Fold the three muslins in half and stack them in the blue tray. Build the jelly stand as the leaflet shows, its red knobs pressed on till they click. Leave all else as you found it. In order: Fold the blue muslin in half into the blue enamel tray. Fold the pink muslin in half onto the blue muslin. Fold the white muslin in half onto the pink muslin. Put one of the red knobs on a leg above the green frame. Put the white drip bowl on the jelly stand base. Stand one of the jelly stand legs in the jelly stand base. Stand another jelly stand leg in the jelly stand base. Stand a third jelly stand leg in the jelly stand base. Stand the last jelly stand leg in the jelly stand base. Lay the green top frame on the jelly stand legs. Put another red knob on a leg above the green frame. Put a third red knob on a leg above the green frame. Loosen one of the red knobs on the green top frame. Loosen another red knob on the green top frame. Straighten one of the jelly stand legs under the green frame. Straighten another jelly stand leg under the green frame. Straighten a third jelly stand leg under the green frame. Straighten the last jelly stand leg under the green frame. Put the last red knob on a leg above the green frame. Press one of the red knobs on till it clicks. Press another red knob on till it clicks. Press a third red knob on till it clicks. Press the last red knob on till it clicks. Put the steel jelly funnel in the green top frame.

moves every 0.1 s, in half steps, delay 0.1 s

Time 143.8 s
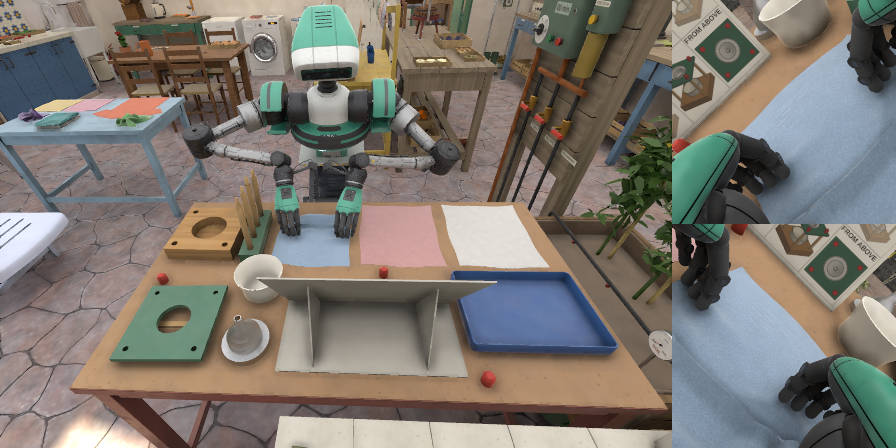C539 R462669459502600495517495402064t515508625i521586625m504586625r488587622l473585610e376618517 L501669454494600496529506596064t516492625i521414626m504413625r488414622l472411609e592637508

L500504500
hold
Lt499500500
R499502503 L501502502
R498502507t501499499 L501502504
R498502511 L501502508
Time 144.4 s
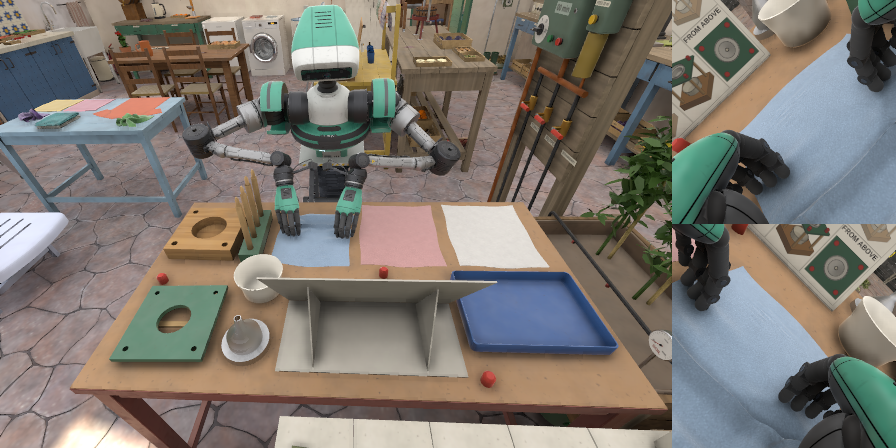C539 R461669459502600495517495402063t515509624i521586625m504586625r488587622l473585610e376618517 L501669455494600496529506596063t515492624i521414626m504413625r488414622l472411609e592637508

R499502513 L502502510
R498502516 L502502512t500503501
R498502518 L502502512
R498502518t500496501 L501502515t500506500
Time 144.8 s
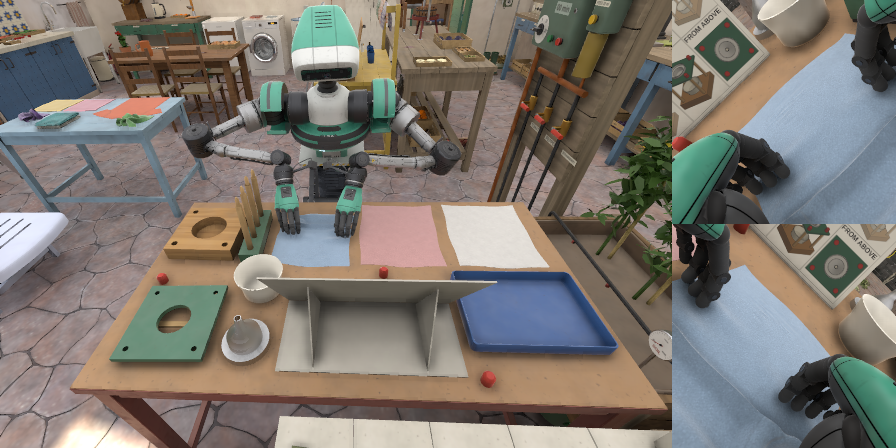C539 R461669462502600495517495402062t515510624i521586625m504586625r488587622l473585610e375618518 L501669456494600496529506596060t515488625i521414626m504413625r488414622l472411609e592638508

R498500518 L501502515t500507500
R496502517t500494501 L501504515t500508500
R496502519 L501502513t501507500
R498502518t500494500 L501502515
